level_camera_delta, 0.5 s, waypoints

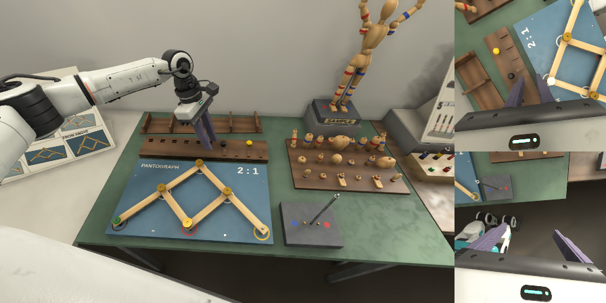R 387 264 30, 0 100 0, 96 0 -28, 128. L -56 463 432, 25 96 -10, -37 0 -93, 32. Base. Head 16 50. Camera 564, 0 76 65, 100 0 0

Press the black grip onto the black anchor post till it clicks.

R500500500 L540522556490490469500 B500500500
